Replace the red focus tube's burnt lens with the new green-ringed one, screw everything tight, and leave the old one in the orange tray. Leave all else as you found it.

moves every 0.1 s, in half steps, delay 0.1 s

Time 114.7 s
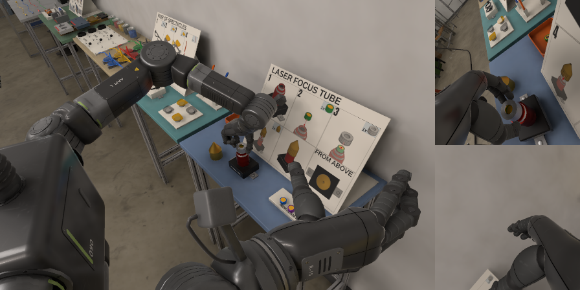C541 R526568310537518591593494463096t515488623i521606624m504606625r487607622l472604602e471614219 L496661429499600500563500423037t515480624i524427625m507427625r490460566l478461560e447588442

hold
Lt500498500i500501500m500503500
L497498500500502500500t500495500i500504500m500505500
L497498500501506499500e500488497
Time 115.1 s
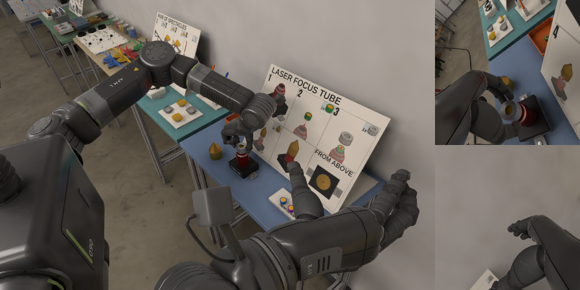C541 R526568310537518591593494463096t515488623i521606624m504606625r487607622l472604602e471614219 L496661429500600499564500423037t515479624i524427625m507427625r490460566l478461560e446588442

L499496501501510499500t500496500i500504500m500505500e497488500
L497496500500514500500t500499500i500504500m499500500
L499498501500522500500t500501500
L499498501500538500500t499498499i499500500m500502499
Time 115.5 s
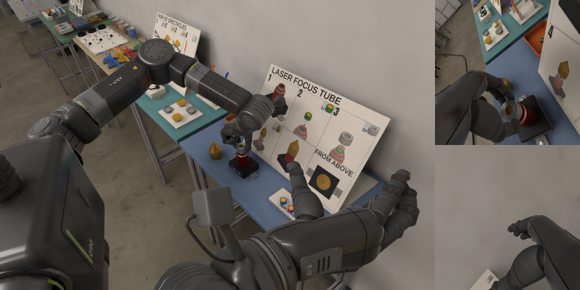C541 R526568310537518591593494463096t515488623i521606624m504606625r487607622l472604602e471614219 L495661429500600500556500417029t516476624i524432625m506431626r490460566l478461560e446586442

L497498500500568500500t500492498i499501499m500505498r500500499l500500498
L497498500499596499500t500491498r500500497l501500497e455476534
L496498501499608499500t500491499i500504500m500505499
L496498501500610500500t500490498i500504499m500505499r500500497l501499497
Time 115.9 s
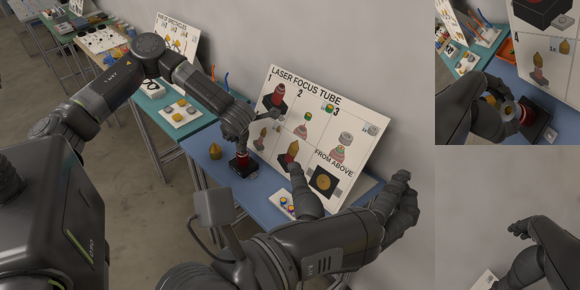C541 R526568310537518591593494464096t515488623i521606624m504606625r487607622l472604602e471614219 L496661429500600499503499400028t516475624i524432625m506432625r490460564l479461558e440583447

L496498501500610500500t500489498i499505499m500506499r500500497
L497498503500612500500t499488497i499505499m500507498l501499498
L497498503499610499500t499487497i499506499r500500497l500500498
L497498503499610499500l500500498
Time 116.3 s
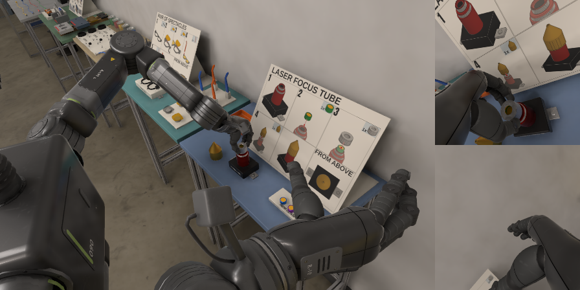C541 R526568310537518591593494464096t515488623i521606624m504606625r487607622l472604602e472614219 L495661429499600500428499431026t516474624i524432625m506433625r490460561l479460555e423583458

L497498503500596497500r500499497l500500498
L497500503499584499500l500499498
L497500503499576501500e464496509
L497500503499568501500r499499498l500499499
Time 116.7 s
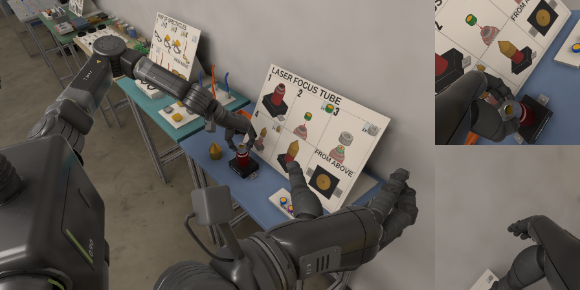C541 R525568310537518591593494463096t515488623i521606624m504606625r487607622l472604602e472614219 L495661429499600500400499493026t516473624i524432625m506432625r490459558l479460552e407587465

L499500504499560499500
L500500503499558499500e491520505
L500498503499560501500
L499498504499564501500
